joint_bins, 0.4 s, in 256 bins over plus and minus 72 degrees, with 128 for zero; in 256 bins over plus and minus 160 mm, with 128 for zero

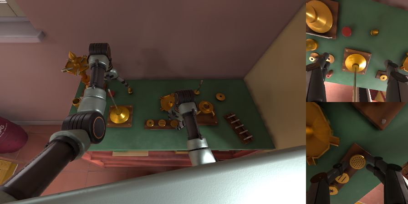R joints 2 -7 97 -3 -101 150, 423 -189 41, -3 6 -100, -87 -50 0, 43, tips 0 -31 145, 12 29 147, -12 30 147. L joints 45 -13 56 -10 -101 98, 625 116 168, 0 0 -100, 0 -100 0, 126, tips 0 75 145, 12 -74 147, -12 -74 147. Torso joints 842. Base. Camera 123 -12 770, 53 -9 -84, -17 -99 0

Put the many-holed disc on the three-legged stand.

128 128 127 128 129 128 39 128 135 127 128 122 127 128 123 127 128 128 128 128 128 128 255 128 128 128 128 128 128 128 128 128 128 128 128 128
